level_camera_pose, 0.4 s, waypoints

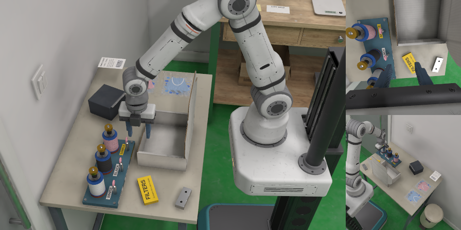R -112 975 917, 0 100 0, 99 0 -13, 50. Base. Camera 1182, 0 70 72, 100 0 0
R472744479500600500599500487050 B500500500

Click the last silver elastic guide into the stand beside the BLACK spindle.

R478737480501600500599499487050
